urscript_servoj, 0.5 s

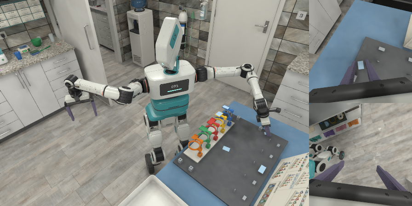R joints 117 16 67 97 62 100 59, 171 -604 235, 0 0 -100, 0 -100 0, 128. L joints 111 73 -120 95 -110 76 -94, 491 546 28, 20 37 -91, 87 -49 0, 36. Torso joints 326. Base. Camera 1174 -387 1079, -75 18 -64, 27 96 -5
servoj([2.0481, 0.2742, 1.1715, 1.7016, 1.0754, 1.7428, 1.0286]) # right
rq_move(0) # right
servoj([1.9290, 1.2713, -2.1020, 1.6534, -1.9207, 1.3283, -1.6357]) # left
rq_move(184) # left
set_torso([0.326])
set_base([0.000, 0.000, 0.0000])

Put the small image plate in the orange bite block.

servoj([1.9332, 1.2718, -2.1003, 1.6556, -1.9194, 1.3340, -1.6366]) # left
rq_move(255) # left
